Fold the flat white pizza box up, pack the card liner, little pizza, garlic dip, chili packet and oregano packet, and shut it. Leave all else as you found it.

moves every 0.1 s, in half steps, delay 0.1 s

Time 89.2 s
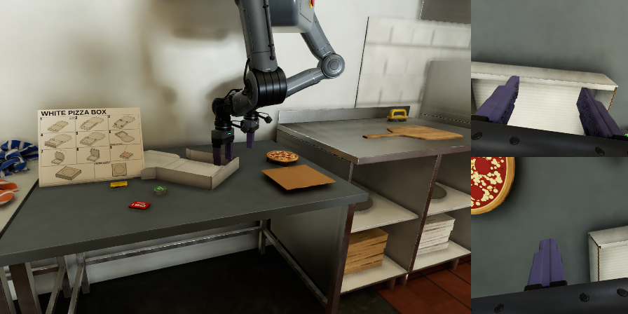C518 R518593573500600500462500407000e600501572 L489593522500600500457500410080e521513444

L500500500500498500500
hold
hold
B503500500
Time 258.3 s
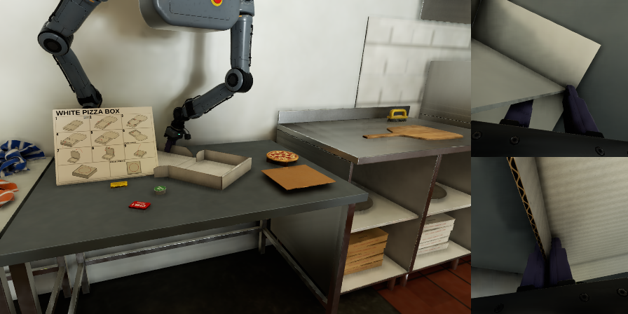C518 R413611610460591512457493410009e503517564 L338608545492594465441524577040e338481529

hold
hold
hold
hold
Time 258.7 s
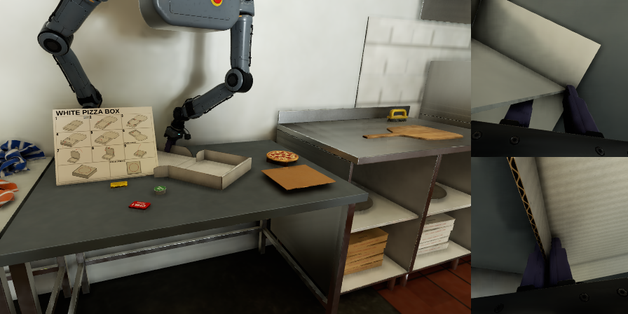C518 R413611610460591512457493410009e503517564 L338608545492594465441524577040e338481529

hold
hold
hold
hold
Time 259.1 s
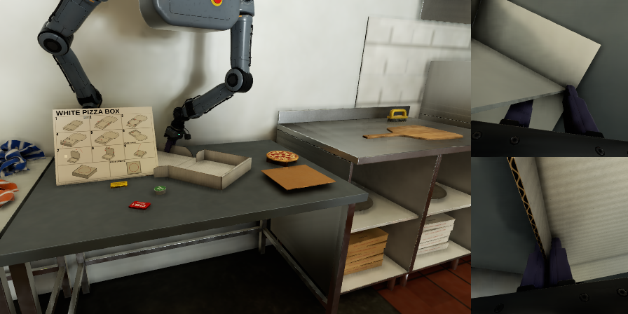C518 R413611610460591512457493410009e503517564 L338608545492594465441524577040e338481529

hold
hold
hold
hold
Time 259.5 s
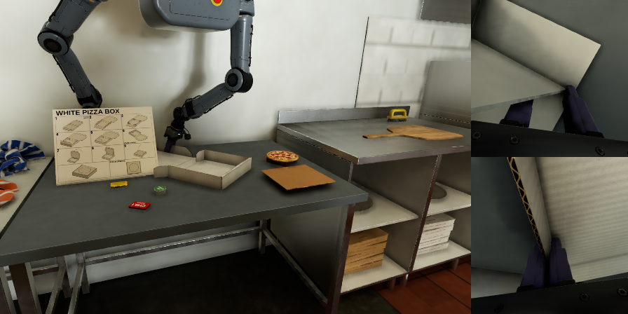C518 R413611610461591512457493410009e503517564 L338608545492594465441524577040e338481529

hold
hold
hold
hold
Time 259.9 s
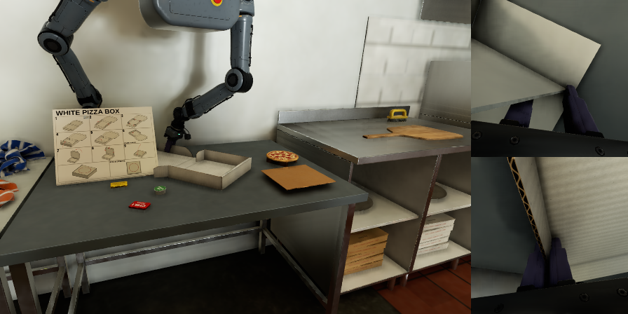C518 R413611610460591512457493410009e503517564 L338608545492594465441524577040e338481529

hold
hold
hold
hold
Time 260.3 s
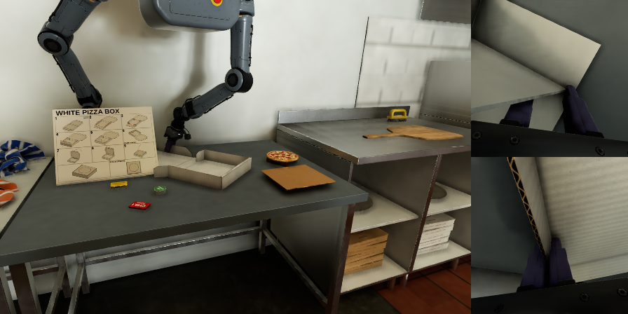C518 R413611610460591512457493410009e503517564 L338608545492594465441524577040e338481529

hold
hold
hold
hold
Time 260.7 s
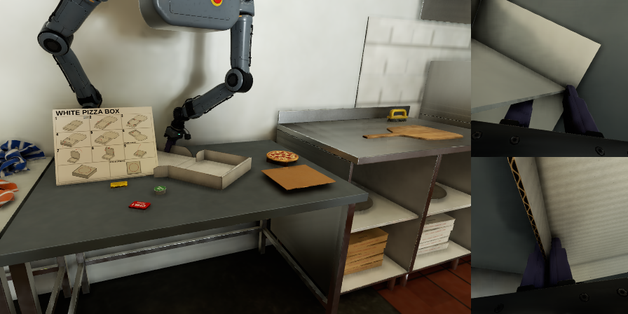C518 R413611610461591512457493410009e503517564 L338608545492594465441524577040e338481529

hold
hold
hold
hold
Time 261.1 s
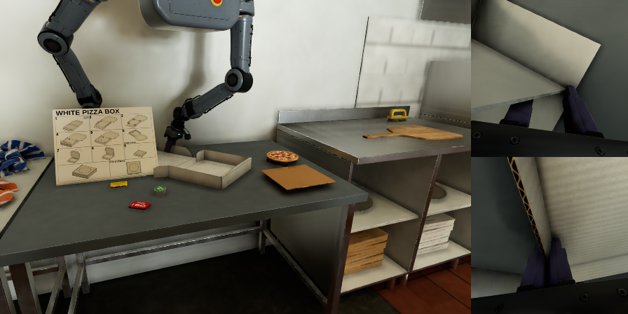C518 R413611610461591512457493410009e503517564 L338608545492594465441524577040e338481529

hold
hold
hold
hold
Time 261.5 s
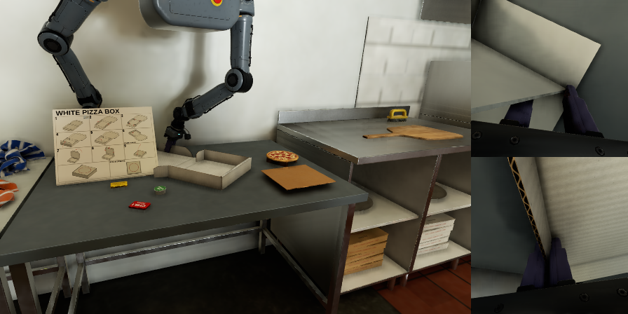C518 R413611610461591512457493410009e503517564 L338608545492593465441524577040e338481529

hold
hold
hold
hold
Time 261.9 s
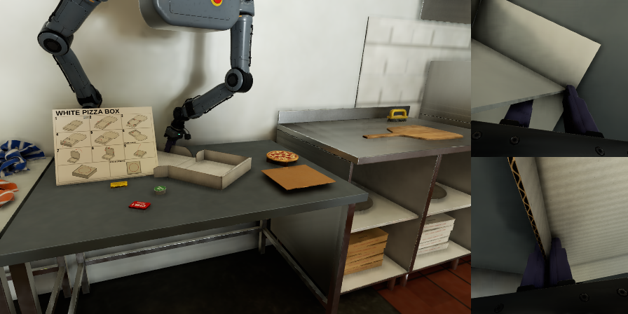C518 R413611610461591512457493410009e503517564 L338608545492593465441524577040e338481529

hold
hold
hold
hold
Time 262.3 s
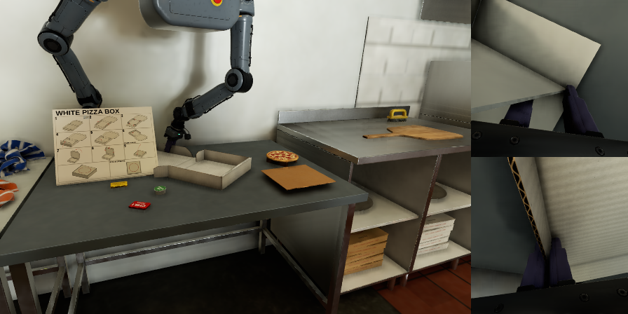C518 R413611610461591512457493410009e503517564 L338608545492593465441524577040e338481529

hold
hold
hold
hold
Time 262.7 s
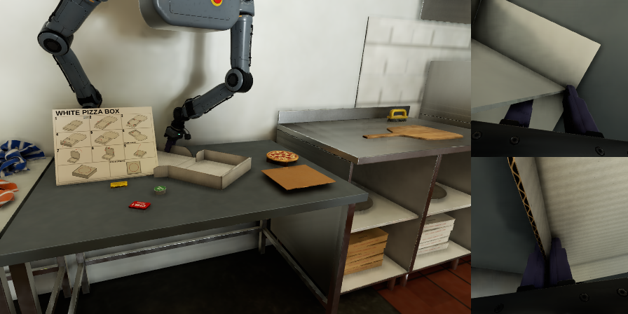C518 R413611610460591512457493410009e503517564 L338608545492593465441524577040e338481529

hold
hold
hold
hold
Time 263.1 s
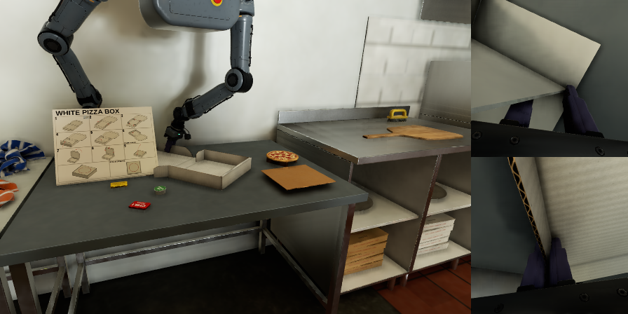C518 R413611610461591512457493410009e503517564 L338608545492593465441524577040e338481529

hold
hold
hold
hold
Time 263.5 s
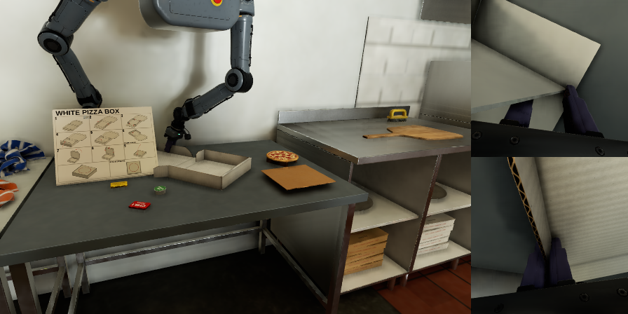C518 R413611610460591512457493410009e503517564 L338608545492593465441524577040e338481529

L458502454
hold
R544508540 L456500453
hold
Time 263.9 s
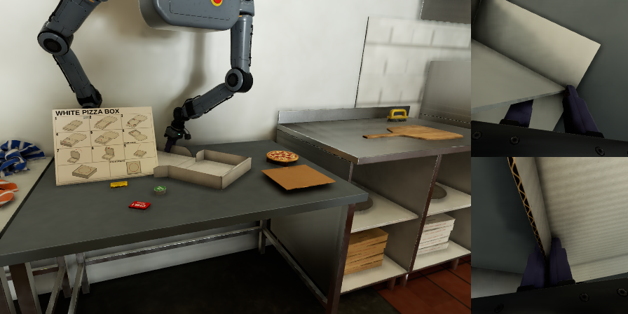C518 R413611610460591512457493410009e503517564 L338608545492593465441524577040e338481529

R544510540 L456502453
hold
hold
hold
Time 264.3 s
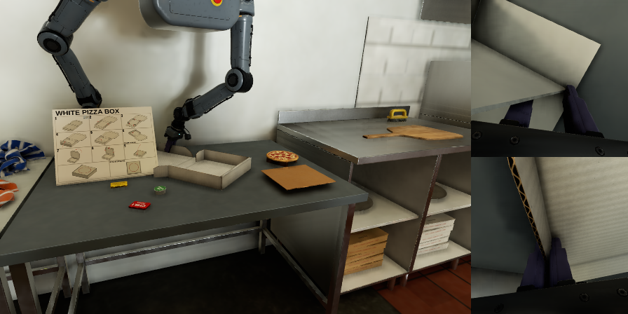C518 R413611610460591512457493410009e503517564 L338608545492594466441524577040e338481529

hold
hold
hold
hold
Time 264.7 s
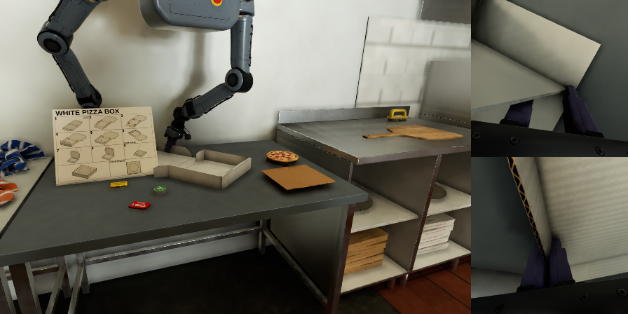C518 R413611610460591512457493410009e503517564 L337608545493594466441524577040e338481529

hold
hold
hold
hold
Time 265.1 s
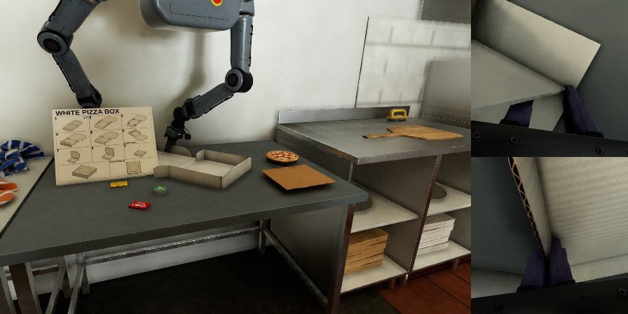C518 R413611610460591512457493410009e503517564 L337608545492594466441524577040e338481529

hold
hold
hold
hold
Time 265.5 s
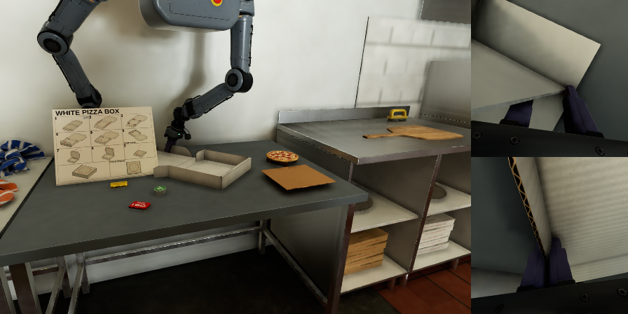C518 R413611610460591512457493410009e503517564 L337608545492594466441524577040e338481529

hold
hold
hold
hold
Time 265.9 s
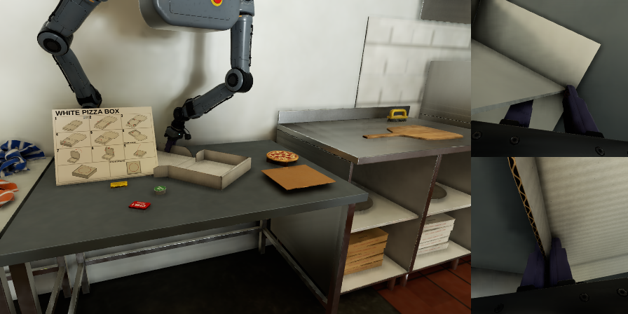C518 R413611610460591512457493410009e503517564 L337608545492594466441524577040e338481529

hold
hold
hold
hold
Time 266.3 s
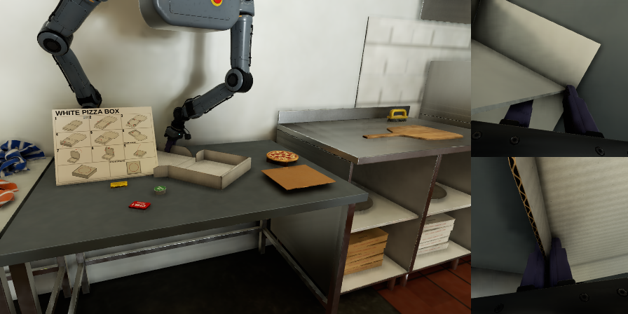C518 R413611610460591512457493410009e503517564 L337608545492594466441524577040e338481529

hold
hold
hold
hold
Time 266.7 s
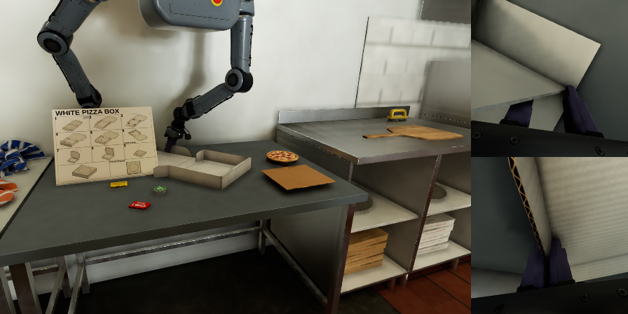C518 R413611610460591512457493410009e503517564 L337608545492594466441524577040e338481529

hold
hold
hold
hold
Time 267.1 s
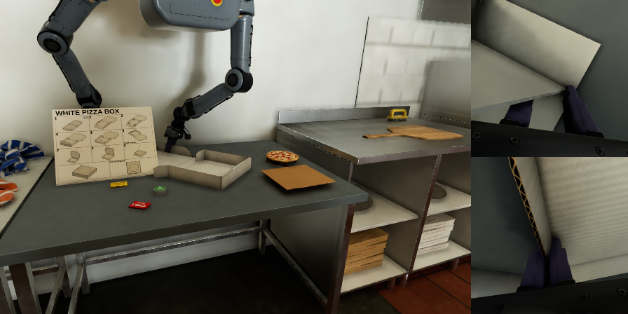C518 R413611610461591512457493410009e503517564 L337608545492594466441524577040e338481529

hold
hold
hold
hold
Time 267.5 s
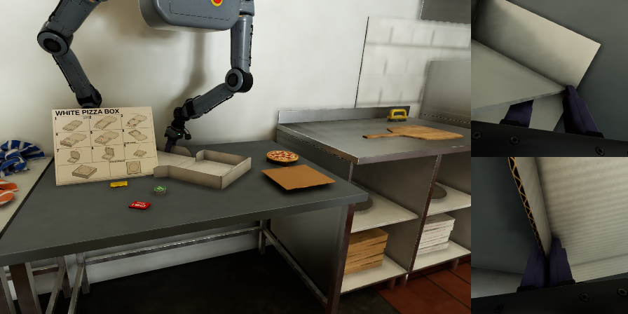C518 R413611610460591512457493410009e503517564 L337608545492594466441524577040e338481529

hold
hold
hold
hold
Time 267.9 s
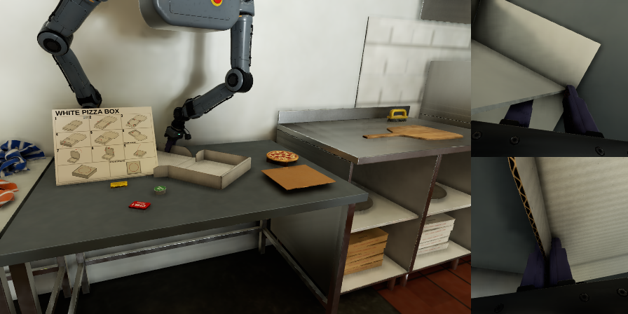C518 R413611610460591512457493410009e503517564 L337608545492594466441524577040e338481529

hold
hold
hold
hold
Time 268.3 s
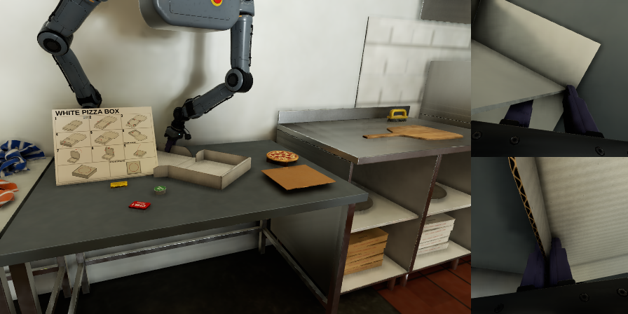C518 R413611610460591512457493410009e503517564 L337608545492594466441524577040e338481529

hold
hold
hold
hold
hold
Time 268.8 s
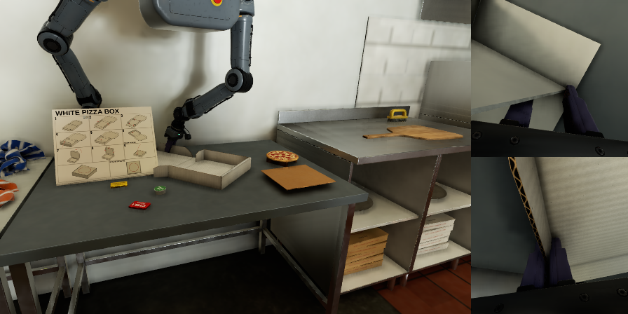C518 R413611610460591512457493410009e503517564 L337608545492594465441524577040e338481529

hold
hold
hold
hold
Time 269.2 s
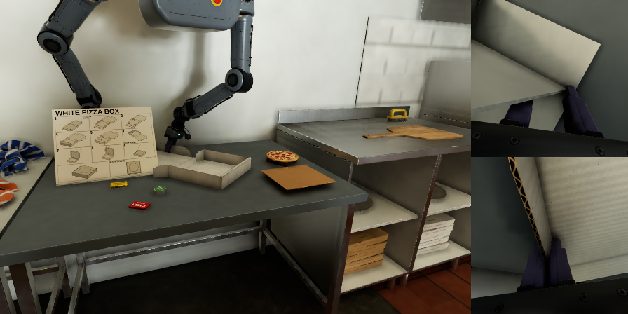C518 R413611610460591512457493410009e503517564 L337608545492594465441523577040e338481529

hold
hold
hold
hold
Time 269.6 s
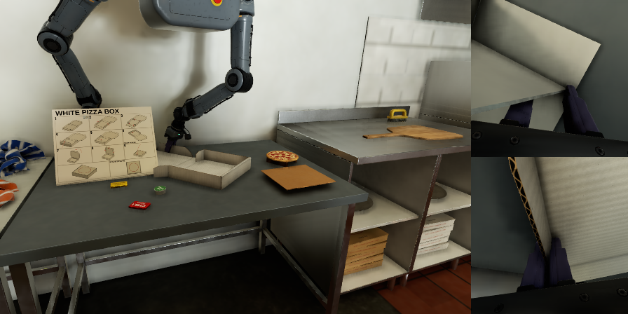C518 R413611610460591512457493410009e503517564 L337608545492594465441524577040e338481529

hold
hold
hold
hold
